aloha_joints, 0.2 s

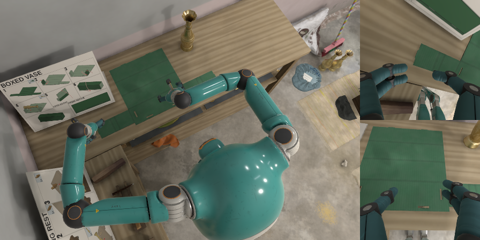R joints 85 29 -65 104 -139 97 -10, 522 13 90, 58 -2 -82, 7 -99 7, 92, tips 0 -55 146, 12 54 147, -12 54 147. L joints 62 91 -50 99 -84 69 -45, 496 410 95, 23 -14 -96, 32 -92 21, 44, tips 0 31 129, 12 -30 130, -12 -30 130. Torso joints 461. Base. Camera 33 247 1325, 26 -16 -95, -47 -88 3
[1.080, 1.583, -0.880, 1.728, -1.464, 1.200, -0.791, 0.35, 0.000, 0.031, 0.129, 0.012, -0.030, 0.130, -0.012, -0.030, 0.130, 1.484, 0.501, -1.138, 1.822, -2.425, 1.696, -0.174, 0.73, 0.000, -0.055, 0.146, 0.012, 0.054, 0.147, -0.012, 0.054, 0.147, 0.461, 0.000, 0.000, 0.000]

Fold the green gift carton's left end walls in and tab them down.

[1.134, 1.555, -0.915, 1.729, -1.541, 1.197, -0.924, 0.36, 0.000, 0.031, 0.129, 0.012, -0.031, 0.131, -0.012, -0.031, 0.131, 1.485, 0.502, -1.136, 1.823, -2.425, 1.697, -0.174, 0.73, 0.000, -0.055, 0.146, 0.012, 0.055, 0.147, -0.012, 0.055, 0.147, 0.461, 0.000, 0.000, 0.000]
